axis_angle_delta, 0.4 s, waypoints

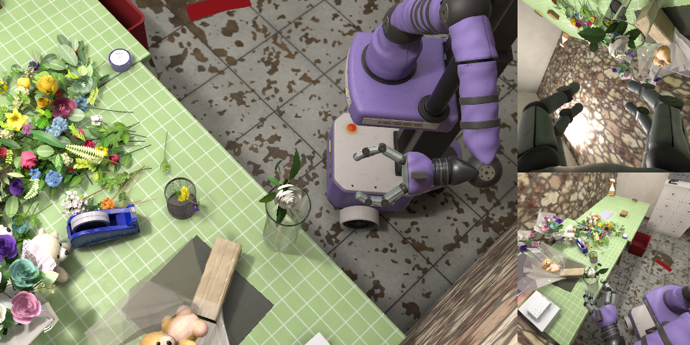R 210 510 377, 97 3 -23, -14 86 -49, 68, tips 19 -42 146, 18 42 146, -18 42 146, -18 -42 146. Camera 465 1079 1541, -3 -43 -90, -100 -5 6

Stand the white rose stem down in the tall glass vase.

position: -0.2 0.1 0.0; rotation: 0.02 -0.09 1.00 0.2; gripper: 6.8; thumb: 0.0 0.0 0.0; index: 0.0 -0.1 0.0; middle: 0.0 0.0 0.0
